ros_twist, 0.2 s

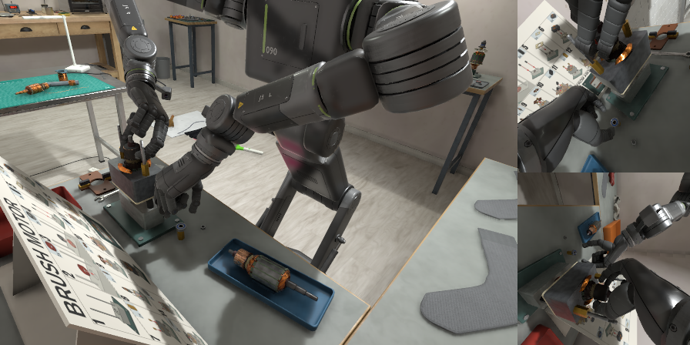R 443 -71 994, 70 15 -70, -20 98 0, 37, tips 15 20 125, 24 72 125, 6 73 125, -10 40 66, -22 39 59. L 421 44 895, -3 -3 -100, -90 43 2, 22, tips 15 -21 125, 15 -73 126, 6 -43 74, -10 -40 66, -22 -39 60. Base. Camera 694 490 1303, -64 -56 -52, -69 72 6

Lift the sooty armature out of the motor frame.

right_twist: {linear: {x: 0.001, y: 0.001, z: 0.008}, angular: {x: 0.00, y: 0.00, z: 0.00}}
right_gripper: {position: 0.038}
right_thumb: {thumb_x: 0.000, thumb_y: 0.000, thumb_z: 0.000}
right_index: {index_x: 0.000, index_y: 0.000, index_z: 0.000}
right_middle: {middle_x: 0.000, middle_y: 0.000, middle_z: 0.000}
right_ring: {ring_x: 0.000, ring_y: 0.000, ring_z: 0.000}
right_little: {little_x: 0.000, little_y: 0.000, little_z: 0.000}
left_twist: {linear: {x: 0.000, y: 0.000, z: 0.000}, angular: {x: 0.00, y: 0.00, z: 0.00}}
left_gripper: {position: 0.022}
left_thumb: {thumb_x: 0.000, thumb_y: 0.000, thumb_z: 0.000}
left_index: {index_x: 0.000, index_y: 0.000, index_z: 0.000}
left_middle: {middle_x: 0.000, middle_y: 0.000, middle_z: 0.000}
left_ring: {ring_x: 0.000, ring_y: 0.000, ring_z: 0.000}
left_little: {little_x: 0.000, little_y: 0.000, little_z: 0.000}
cmd_vel: {linear: {x: 0.000, y: 0.000}, angular: {z: 0.00}}
